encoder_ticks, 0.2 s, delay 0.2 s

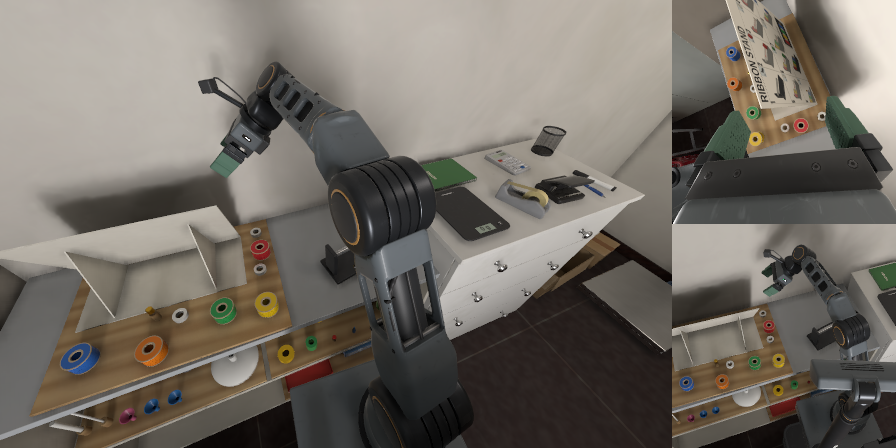R joints -10 24 67 46 76 104, 571 222 364, 10 73 -68, 98 -17 -4, 94. Torso joints 488. Base. Camera 18 143 658, 67 -21 -71, -30 -95 0
1935,2325,2808,2571,2913,3236,94,488,0,0,2048

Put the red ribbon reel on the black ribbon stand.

1869,2403,2684,2578,2807,3462,94,488,0,0,2048
